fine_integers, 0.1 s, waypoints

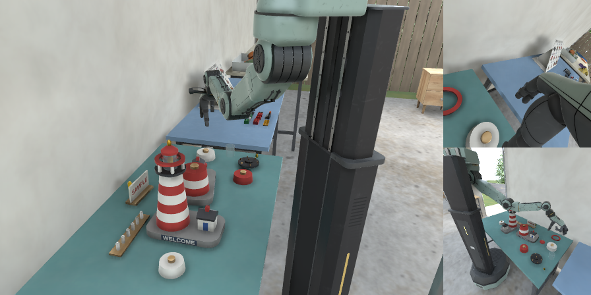R 53 -806 215, 0 1 -100, -14 -99 -1, 109, tips 20 -8 149, 31 120 151, 9 120 150, -13 48 80. Base. Camera 475 758 810, -28 -86 -42, -95 30 1
5324,-80588,21517,-31278,2219,-2,10885,1967,-780,14903,3077,12041,15061,863,11987,15012,-1341,4840,7983,0,0,0

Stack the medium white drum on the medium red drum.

5399,-80508,21474,-31333,2345,27,10845,1971,-786,14903,3071,12035,15063,858,12003,15012,-1338,4844,7896,1,0,1
